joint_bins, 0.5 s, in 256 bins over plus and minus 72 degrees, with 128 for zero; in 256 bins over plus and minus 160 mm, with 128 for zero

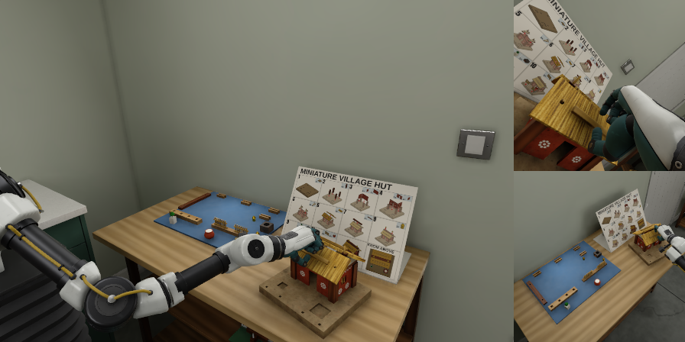R joints 18 49 72 14 -20 24, 576 -651 144, 53 -35 -77, 76 -19 62, 12, tips 17 27 106, 17 66 108, 6 43 74, -10 40 66, -21 39 59. Torso joints 322. Base. Camera -116 -1005 665, 74 58 -33, 60 -80 -5

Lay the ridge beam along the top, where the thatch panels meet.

125 129 131 124 128 133 36 128 127 130 127 129 132 128 128 128 128 128 128 128 128 128 128 128 128 128
